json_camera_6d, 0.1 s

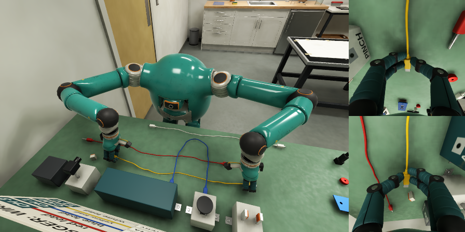R -268 180 711, -15 74 66, -21 63 -75, 7, tips 0 -14 145, 12 9 146, -12 12 147. L 283 264 617, 21 77 60, 21 -64 74, 7, tips 0 15 144, 12 -8 146, -12 -11 146. Base. Camera 1499, -3 -73 -68
{"right": {"position": [-0.268, 0.180, 0.711], "rotation": [0.966, 0.250, -0.064, -0.212, 0.626, -0.750], "gripper": 0.007, "thumb": [0.000, -0.014, 0.145], "index": [0.012, 0.009, 0.146], "middle": [-0.012, 0.012, 0.147]}, "left": {"position": [0.283, 0.264, 0.617], "rotation": [-0.957, 0.030, 0.289, 0.205, -0.635, 0.745], "gripper": 0.007, "thumb": [0.000, 0.015, 0.144], "index": [0.012, -0.008, 0.146], "middle": [-0.012, -0.011, 0.146]}, "base": [0.000, 0.000, 0.000]}

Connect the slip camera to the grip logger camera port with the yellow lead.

{"right": {"position": [-0.268, 0.180, 0.712], "rotation": [0.966, 0.250, -0.064, -0.212, 0.626, -0.750], "gripper": 0.000, "thumb": [0.000, 0.005, 0.137], "index": [0.012, -0.005, 0.140], "middle": [-0.012, -0.004, 0.140]}, "left": {"position": [0.281, 0.254, 0.608], "rotation": [-0.956, 0.030, 0.291, 0.206, -0.636, 0.744], "gripper": 0.000, "thumb": [0.000, -0.001, 0.137], "index": [0.012, 0.005, 0.140], "middle": [-0.012, 0.002, 0.140]}, "base": [0.000, 0.000, 0.000]}
